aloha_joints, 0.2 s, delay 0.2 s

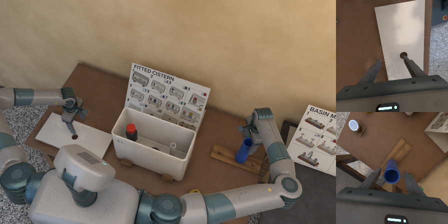R joints 71 68 -80 87 -97 82 -91, 583 -544 180, 0 0 -100, 94 35 0, 82. L joints 79 50 -110 102 -104 64 -42, 558 310 68, 0 0 -100, -99 16 0, 85. Torso joints 753. Base. Camera -211 -263 1643, 52 7 -85, 20 -98 4
[1.385, 0.865, -1.920, 1.784, -1.817, 1.120, -0.731, 0.66, 1.245, 1.181, -1.404, 1.526, -1.692, 1.428, -1.588, 0.64, 0.753, 0.000, 0.000, 0.000]

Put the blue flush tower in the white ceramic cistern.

[1.385, 0.865, -1.921, 1.784, -1.818, 1.121, -0.731, 0.66, 1.223, 1.176, -1.408, 1.517, -1.700, 1.401, -1.586, 0.64, 0.753, 0.000, 0.000, 0.000]
